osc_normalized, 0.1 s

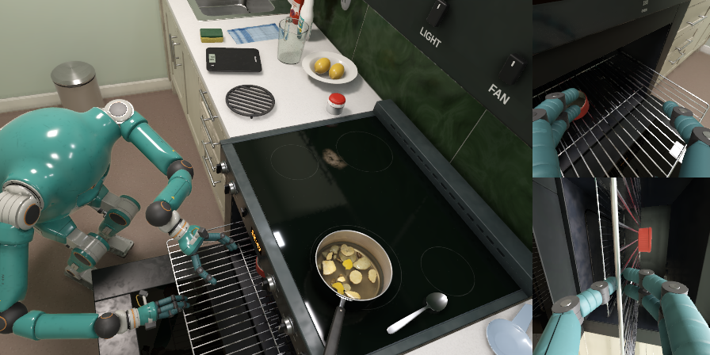R 645 -198 541, 67 71 -22, 15 16 98, 5, tips 0 -12 146, 12 11 147, -12 11 147. L 741 -112 759, 84 0 -54, -2 -100 -3, 104, tips 0 61 146, 12 -60 147, -12 -60 147. Camera 975 -590 1764, -18 63 -75, 92 38 10

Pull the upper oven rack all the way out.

[-0.012, -0.013, 0.000, 0.000, 0.000, 0.000, 0.73, 0.000, -0.038, 0.002, 0.000, 0.044, 0.000, 0.000, 0.044, 0.000, 0.018, 0.076, -0.106, 0.007, -0.029, 0.084, -0.65, 0.000, 0.000, 0.000, 0.000, 0.000, 0.000, 0.000, 0.000, 0.000]
